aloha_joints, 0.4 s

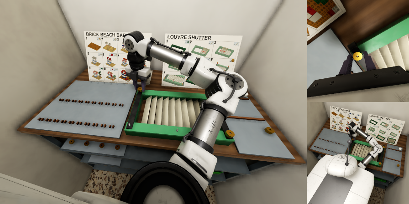R joints 30 105 -74 103 108 -102 -92, 666 188 890, 0 0 -100, -19 -98 0, 34. Torso joints 448. Base. Camera 248 18 1241, 68 16 -72, 22 -97 0
[0.529, 1.826, -1.287, 1.805, 1.892, -1.779, -1.601, 0.31, 0.448, 0.000, 0.000, 0.000]

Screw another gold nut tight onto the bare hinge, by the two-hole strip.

[0.530, 1.822, -1.283, 1.806, 1.887, -1.782, -2.029, 0.14, 0.448, 0.000, 0.000, 0.000]
